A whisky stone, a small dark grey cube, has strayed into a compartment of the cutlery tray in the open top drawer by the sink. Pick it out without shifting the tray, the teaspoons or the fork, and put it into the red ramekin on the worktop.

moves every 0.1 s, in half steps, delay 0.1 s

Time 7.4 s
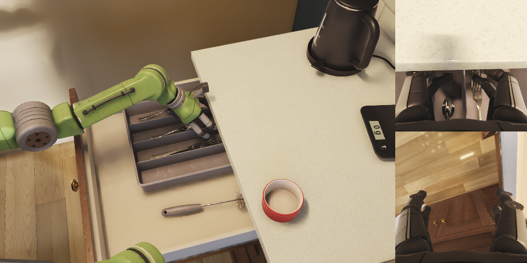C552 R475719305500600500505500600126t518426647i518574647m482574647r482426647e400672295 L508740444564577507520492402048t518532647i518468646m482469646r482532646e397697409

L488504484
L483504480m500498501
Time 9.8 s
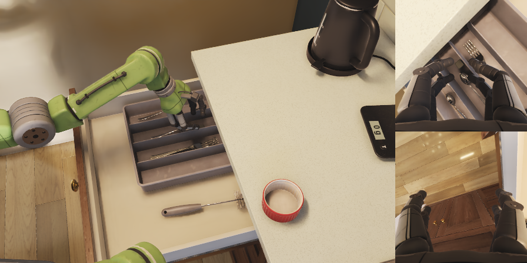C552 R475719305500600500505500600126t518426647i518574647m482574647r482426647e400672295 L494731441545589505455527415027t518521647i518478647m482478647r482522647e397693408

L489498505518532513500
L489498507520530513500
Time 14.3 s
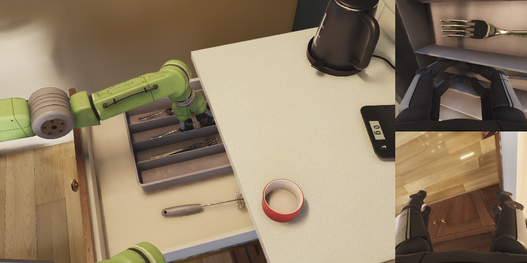C552 R475719305500600500505500600126t518426647i518574647m482574647r482426647e400672295 L497745448525595518408529474017t518516647i518483646m482493643r482507643e408687410

L473454492
L465434489500502500500
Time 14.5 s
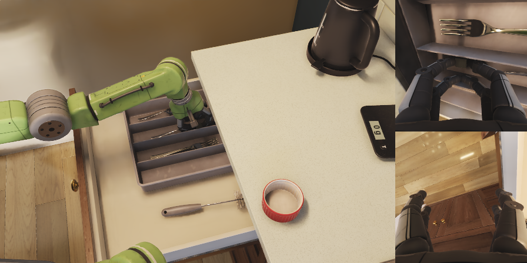C552 R475719305500600500505500600126t518426647i518574647m482574647r482426647e400672295 L496742448525595518408529474017t518516647i518483646m482493643r482507643e407688409

L462416485502504500500
L472412470508514497500
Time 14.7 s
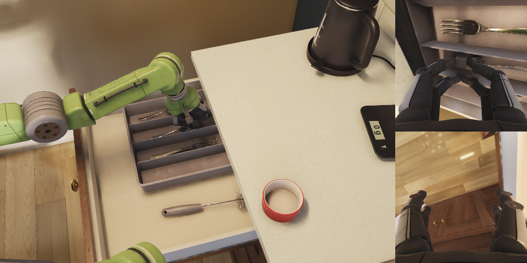C552 R475719305500600500505500600126t518426647i518574647m482574647r482426647e400672295 L492734447525595518408530475017t518516647i518483646m482493643r482507643e403688408

L490422454513524496500
L507442444517532494500
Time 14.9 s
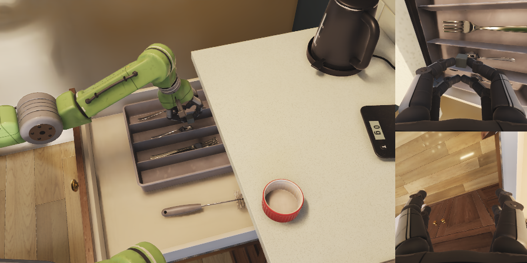C552 R475719305500600500505500600126t518426647i518574647m482574647r482426647e400672295 L489727445527594520407531479017t518516647i518483646m482493643r482507643e402688407

L518456444519534492500
L520466444519536492500
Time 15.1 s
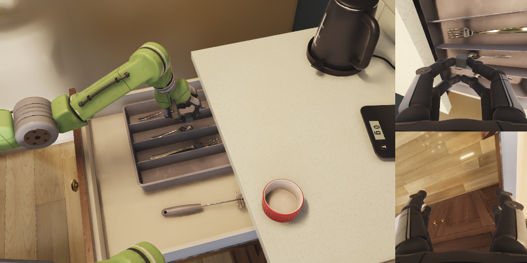C552 R475719305500600500505500600126t518426647i518574647m482574647r482426647e400672295 L491720438533592523406535495017t518516647i518483646m482493643r482507643e401690402

L522466444521536493500
L522468444521536493500
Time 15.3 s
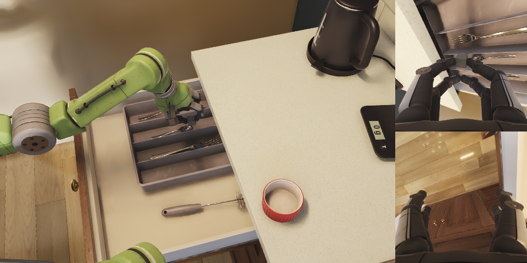C552 R475719305500600500505500600126t518426647i518574647m482574647r482426647e400672295 L493717433538589524408537509017t518516647i518483646m482493643r482507643e400691399

L521468446519534491500
L519466446519534491500
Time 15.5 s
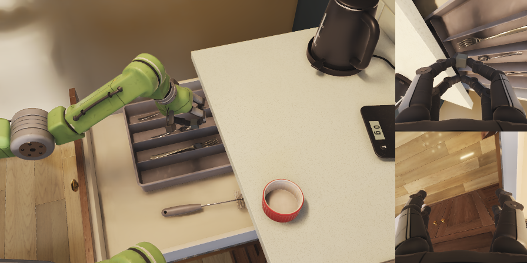C552 R475719305500600500505500600126t518426647i518574647m482574647r482426647e400672295 L496713427544586526411538523017t518516647i518483646m482493643r482507643e400692396

L522466444519536491500
L522468444519536492500
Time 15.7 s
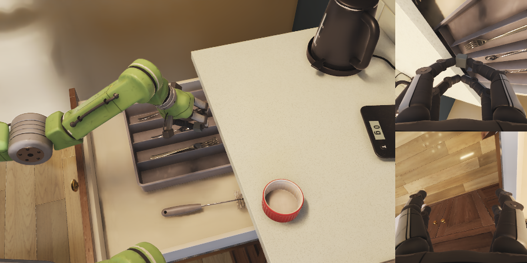C552 R475719305500600500505500600126t518426647i518574647m482574647r482426647e400672295 L498710422550583526416539537017t518516647i518483646m482493643r482507643e399693394

L523470447519534492500
L528470445519534491500
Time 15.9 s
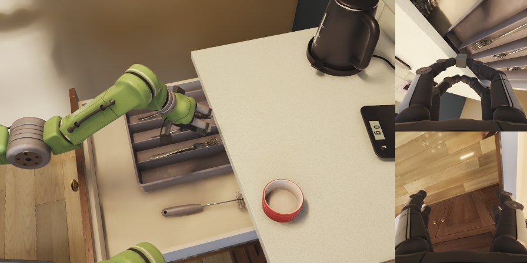C552 R475719305500600500505500600126t518426647i518574647m482574647r482426647e400672295 L501707416555580525422538550017t518516647i518483646m482493643r482507643e399694392

L532470444519536491500
L536472442519536491500
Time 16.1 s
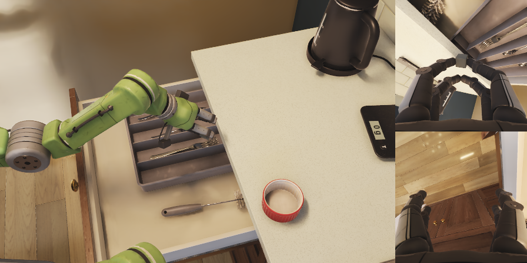C552 R475719305500600500505500600126t518426647i518574647m482574647r482426647e400672295 L505704411560576524430536561017t518516647i518483646m482493643r482507643e400694390

L542474439519534491500
L549478438519534491500
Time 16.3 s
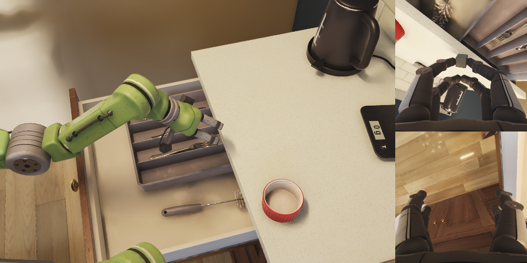C552 R475719305500600500505500600126t518426647i518574647m482574647r482426647e400672295 L508702406564574521437534570017t518516647i518483646m482493643r482507643e400694389

L555480437519536491500
L561482436519536491500
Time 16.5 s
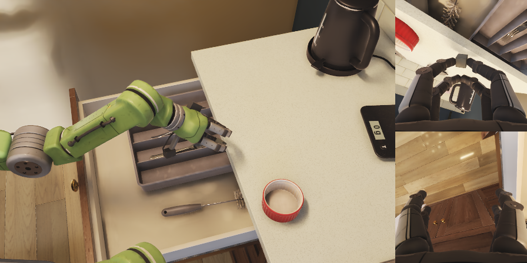C552 R475719305500600500505500600126t518426647i518574647m482574647r482426647e400672295 L513700400569570519447531579017t518516647i518483646m482493643r482507643e402693387

L565484434519536491500
L565484434519534491500
